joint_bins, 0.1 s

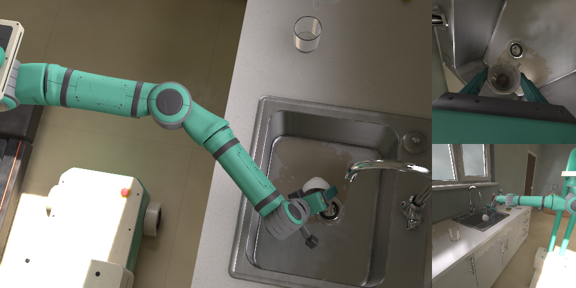R joints 82 86 101 49 121 86 15, -6 -830 905, 48 -31 -82, -35 79 -50, 87. Camera -446 -751 2585, 31 13 -94, 19 -98 -7

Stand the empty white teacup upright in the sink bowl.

127 126 122 127 124 122 123 154
